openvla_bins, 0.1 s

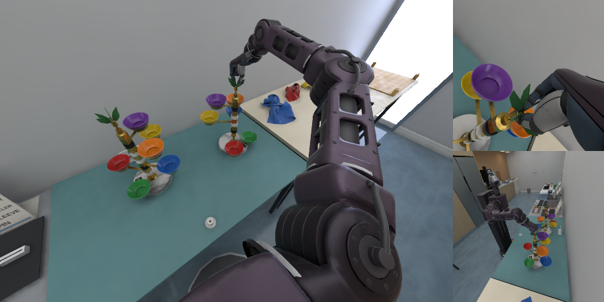R 40 -277 613, -2 64 77, -69 -56 45, 2, tips 13 29 104, 13 48 105, 5 38 53, -8 36 47, -18 35 43. Base. Head -36 49. Camera 658, 0 -65 -76

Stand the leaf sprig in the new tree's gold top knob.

128 128 128 128 128 128 0 129 122 130 127 133 130 128 128 128 128 128 128 128 128 128 128 128 128 128 128
